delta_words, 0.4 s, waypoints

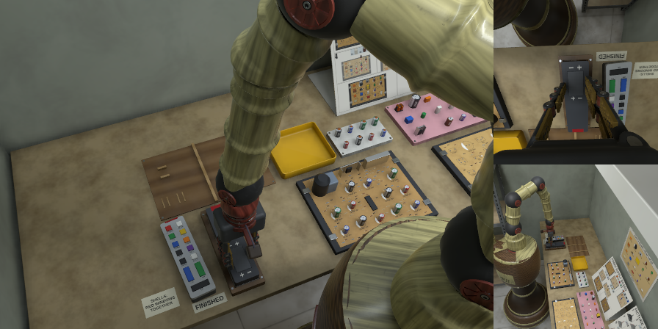R -1 894 423, 0 100 0, -93 0 -38, 42. Base. Camera 957, 1 80 60, 100 -2 0

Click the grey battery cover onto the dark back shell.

R up 3 near 1 tipaway 0 close 3 B500500500
